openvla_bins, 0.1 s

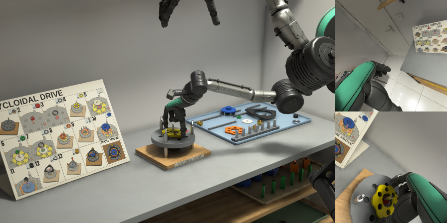R 23 64 1836, -1 94 34, -62 -27 74, 55, tips 15 -2 124, 15 93 126, 7 44 67, -10 41 60, -21 40 54. L 52 -208 1198, 0 94 33, 100 -1 2, 96, tips 15 12 123, 21 -106 124, 4 -106 125, -13 -107 122, -28 -104 102. Base. Camera 1572, 0 -94 -34

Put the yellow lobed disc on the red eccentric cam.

128 129 128 128 128 128 107 128 128 128 128 128 128 128 128 128 128 128 128 128 128 128 128 128 128 128 128 128 255 128 128 128 128 128 128 128 128 128 128 128 128 128 128 128 128 128 128
